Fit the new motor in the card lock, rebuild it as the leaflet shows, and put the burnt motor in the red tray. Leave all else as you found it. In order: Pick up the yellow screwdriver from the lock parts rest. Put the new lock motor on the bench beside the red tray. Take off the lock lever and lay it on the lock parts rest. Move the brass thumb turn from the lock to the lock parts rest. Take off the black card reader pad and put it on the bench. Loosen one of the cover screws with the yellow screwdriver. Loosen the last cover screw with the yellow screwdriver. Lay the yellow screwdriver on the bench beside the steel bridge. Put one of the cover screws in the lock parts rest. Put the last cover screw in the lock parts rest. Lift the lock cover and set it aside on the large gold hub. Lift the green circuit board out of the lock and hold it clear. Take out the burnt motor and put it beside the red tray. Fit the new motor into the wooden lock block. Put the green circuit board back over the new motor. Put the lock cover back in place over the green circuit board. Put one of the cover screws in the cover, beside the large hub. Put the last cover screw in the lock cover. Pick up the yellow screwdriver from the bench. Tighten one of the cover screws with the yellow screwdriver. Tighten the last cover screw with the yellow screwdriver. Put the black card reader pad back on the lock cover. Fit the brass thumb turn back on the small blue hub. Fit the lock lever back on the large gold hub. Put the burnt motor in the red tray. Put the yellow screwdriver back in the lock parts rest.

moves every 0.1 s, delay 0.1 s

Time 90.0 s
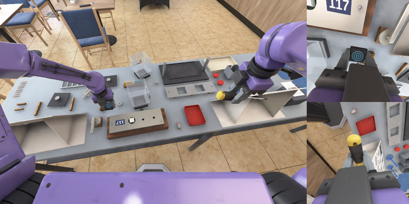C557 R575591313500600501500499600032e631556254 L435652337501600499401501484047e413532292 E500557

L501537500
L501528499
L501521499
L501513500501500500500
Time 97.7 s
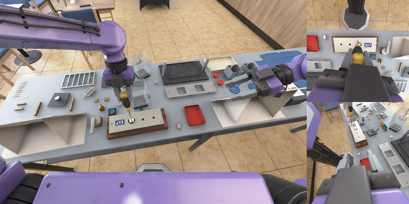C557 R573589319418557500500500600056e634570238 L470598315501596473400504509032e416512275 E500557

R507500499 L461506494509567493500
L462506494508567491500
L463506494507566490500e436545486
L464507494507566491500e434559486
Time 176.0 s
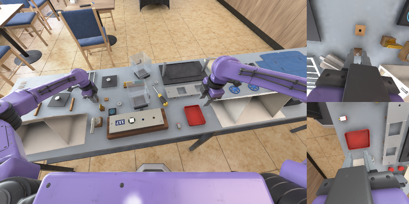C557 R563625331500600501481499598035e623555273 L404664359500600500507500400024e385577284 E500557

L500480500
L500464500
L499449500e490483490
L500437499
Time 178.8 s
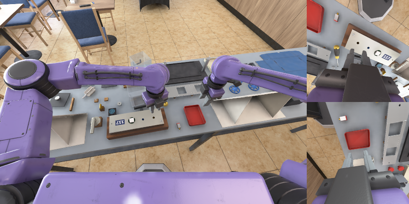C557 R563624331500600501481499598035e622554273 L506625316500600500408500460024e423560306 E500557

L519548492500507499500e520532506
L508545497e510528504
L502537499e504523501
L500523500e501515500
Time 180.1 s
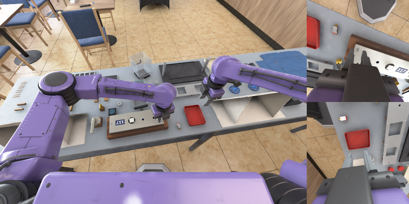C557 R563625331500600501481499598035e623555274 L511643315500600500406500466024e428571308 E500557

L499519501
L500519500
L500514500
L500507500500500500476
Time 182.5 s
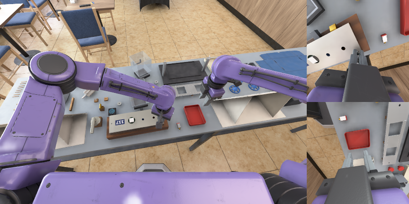C557 R563624331500600501481499598035e623555273 L511645315499600500592501461008e436554307 E500557

L497443501500501500500e486471491
L492437504500503500500e482470489
L478443511500508500500e470476488
L462455519500513500500e459487488
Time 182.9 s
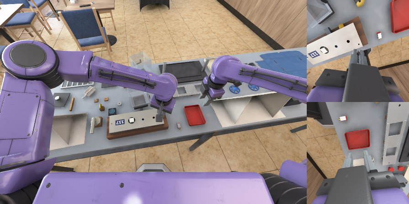C557 R563624331500600501481499598035e623556273 L508625316500600501591500459008e430543303 E500557

L448473527499518500500e449500489
L439486531499521501500e446509488
L435495533499523501500e447516487
L434499534500523501500e449518484
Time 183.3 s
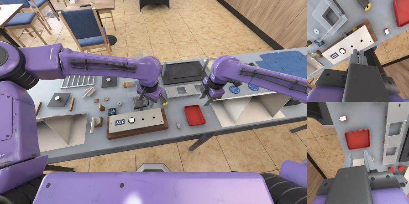C557 R563624331500600501481499598035e623556273 L491618325500600500581500441008e413545299 E500557

L434500534500524501500e452519482
L433501534500523501500e456519481
L433501534500524501500e460518480
L432501534500523501500e466517481
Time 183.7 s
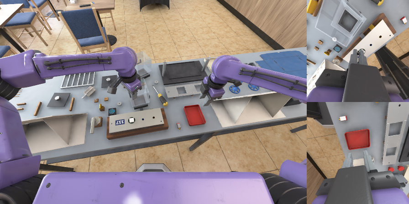C557 R563624331500600501481499598035e623556273 L470618336500600500564500423008e398551294 E500557

L433501534500523501500e470516481
L433501534500523501500e474516482
L434500534500523501500e478516484
L434501533500523501500
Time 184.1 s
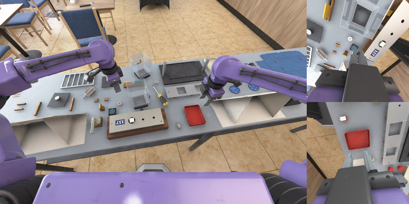C557 R563624331500600501481499598035e623556273 L449618347500600500542500409008e390556288 E500557

L434501533501523500500
L436505532501522500500
L442515529501520500500
L452528525500516501500e497519499
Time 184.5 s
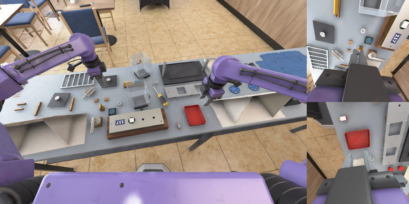C557 R563624331500600501481499598035e623556273 L429620357501600500518500402008e386560285 E500557

L467541517500511501500e499522501
L481551510e501524503
L492557504501503501500
L498560501
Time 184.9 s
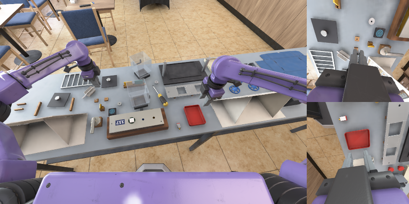C557 R563624331500600501481499598035e623556273 L420634361500600499508499400008e386567286 E500557

L500560500
L501558500
L501549500e506521504
L502538500
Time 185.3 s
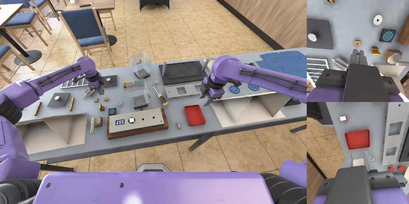C557 R563624331500600501481499598035e623556273 L420652361499600500508500400008e388573288 E500557

L501523499
hold
hold
hold
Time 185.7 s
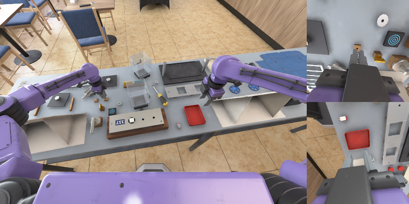C557 R563624331500600501481499598035e623556273 L420658361499600500508500400008e389576288 E500557

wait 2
L501502502500500499500
L501505502
L501508502
L501510501
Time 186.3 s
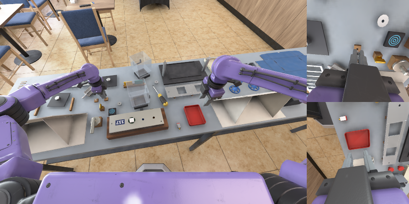C557 R563624331500600501481499598035e623556273 L420659362500600500508500400008e389577288 E500557

L500511500
L500510500
L500507500
L500504500
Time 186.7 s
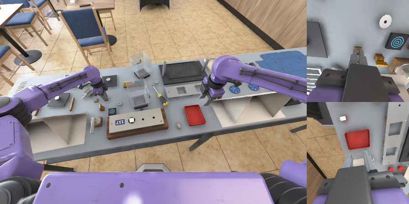C557 R563624331500600501481499598035e623556273 L420662362500600500508500400008e390578289 E500557

hold
hold
hold
R492503499 L500502500
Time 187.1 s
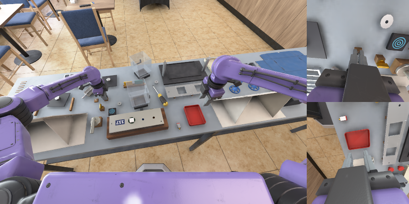C557 R563624331500600501481499598035e623556273 L420663362500600500508500400008e390578289 E500557

R482507497500500499500 L500504500
R467514495500500497500
R454519494501500496500 L500502500500500499516
R444523493501500495500
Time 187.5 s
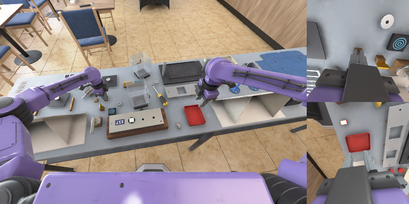C557 R555628330503600501482500598035e618554280 L420664362500600500508500400019e390579289 E500557

R438526492501500495500e454495546
R436527492501500495500e446498547 L500500500500500500500
R435527491501500495500e443502544
R437526492502500495500e438505540
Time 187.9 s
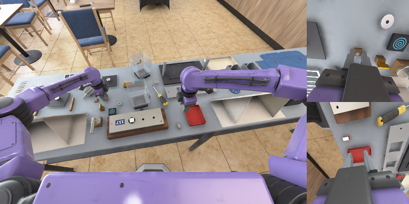C557 R535636328509600501482500598035e602552294 L420664362501600500508500400024e391579289 E500557

R441524492502500495500 L500499500
R453522494 L500492500
R467518495501500498500 L500482499
R483512497 L502469493e490488493
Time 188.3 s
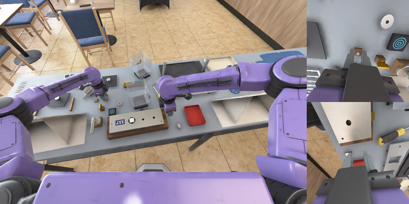C557 R519644325514599503482500598035e585554303 L420662362501600500508500400024e391578289 E500557

L505460483499499501500e485484488
L510464466499498503500e478483479
L515473451499497504510e476485475
L518484439499497505500e476487473
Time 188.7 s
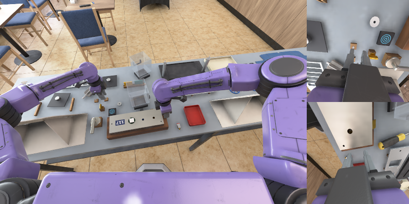C557 R517646325514599503482500598035e583555304 L423651354498600500510500400031e384573283 E500557

L520488434499496505500e477490471
L520489431499496505500e481492474
L521489431498496505500e484493477
R500500500 L520490432498496505500e486494480
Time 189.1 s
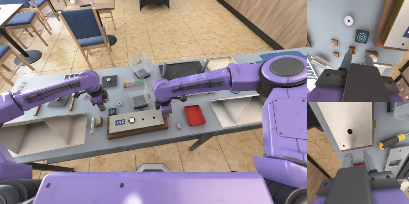C557 R517645325514599503482499598035e583555304 L429647333493600500514501401034e377570274 E500557

L520490435498497505500e490496483
L517492444498497504500
L513494455498498504500
L508499470
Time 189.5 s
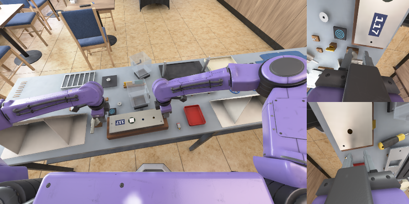C557 R517645325514599503482499598035e583555305 L435644314488599498517500401034e374569269 E500557

L505503483499499501500
hold
L501503497
hold
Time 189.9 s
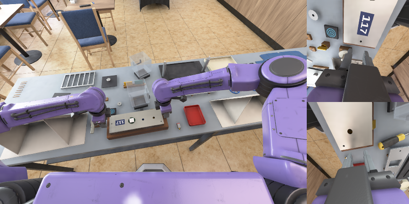C557 R517645325514599503482499598035e583555304 L436645310487599498518500402034e374569269 E500557

hold
hold
R501505499 L500505499500499501500
R501510498499500500500 L500510498
R501515498 L501515498
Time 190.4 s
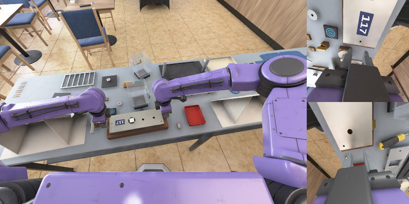C557 R517646325514599503482499598035e583556305 L436646310487599497518500402034e374569269 E500557

R500515499e500512502 L501515499
R498511499 L503511500
R495507499 L505506501
R494503499 L507503501
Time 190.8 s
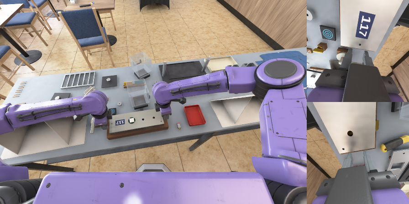C557 R517650324514599502482500598035e582559305 L436650309486599497519500402034e375570271 E500557

R493501498 L507501500
hold
L505500500
R495495498 L505496500
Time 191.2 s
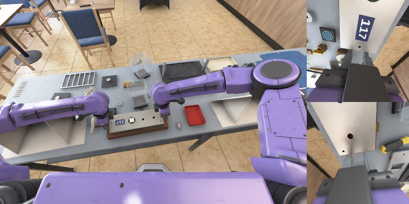C557 R516651325515599503482500598034e581559306 L437651310485599497519500402034e376570272 E500557

R495491499500499502500 L505491500
R497486501500498502500 L508486498500498499500
R499484504500495502500 L512484495500495499500
R503487510500491502500 L519487489500491499500
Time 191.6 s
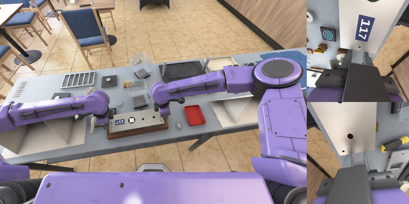C557 R516648325515599503481500598034e581556305 L438648309485599497520500402034e376569272 E500557

R506492515499487502500 L525492484500487498500
R508496519499484502500 L530495481501484498500e510498515
R508498520499483502500e514511497 L533497480501483498500e511500518
R507499520499483502500e511511498 L534498481501483498500
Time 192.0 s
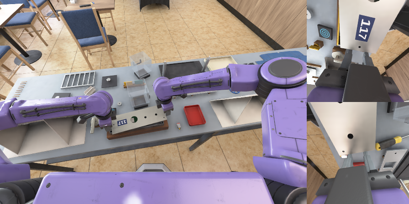C557 R520646330515599505467500594035e585557304 L444646304485599495533500406034e379568277 E500557

R506499519499483502500e510511498 L535498481501483498500
R505499518499483502500 L536498482501483498500
R504499518499483502500 L537498482501483498500
R504499517499483502500 L538498483501483498500
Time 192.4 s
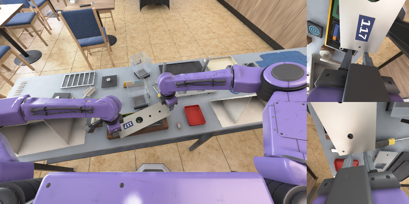C557 R523646337514599507452501588035e587560304 L453646298486599492548500412034e383567282 E500557

R503499516499483502500 L539498484501483498500
R502499515499483502500 L539498485501483498500e529500525
R501499515499483502500 L540498486501483498500
R500499514499483502500 L541498487501483498500
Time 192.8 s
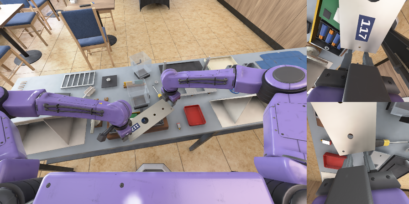C557 R526646344512599510435501576035e589562303 L465646291488599489566500425034e393566292 E500557

R500499513499483502500e504509499 L541498488502483498500
R499500512499483501500e504511499 L542499490502483499500
R499501511499483501500e501508500 L541499491502483499500
R498504508499486501500e501509500 L535502494502486499500
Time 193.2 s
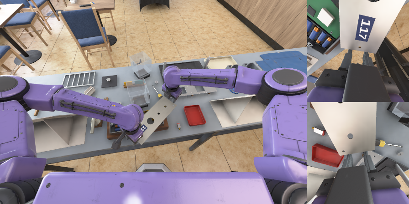C557 R527646350510599512422500562035e590565303 L477646287490599488579500438034e405565300 E500557

R497507504499490501500e500506500 L526505497502490498500
R496509500499494501500e500506500 L515508500
R496510498e500506500 L508509502
R496509496 L504508503
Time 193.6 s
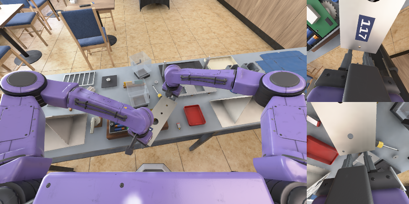C557 R527648352509599513415500553035e590567303 L485648284491599487585500447034e411566303 E500557

R497508496 L503506504501499499500
L503504504
hold
hold
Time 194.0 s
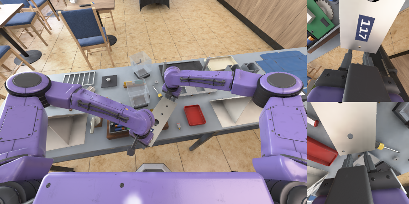C557 R527650352509599513415501553035e590568303 L485650284492599486585500448034e412568303 E500557

hold
R499500498499500501500 L501500502501500500500
R501499501500500500500 L500499499500500500500
R502494503 L499495497
R503487503500502500500 L498490497500499500500
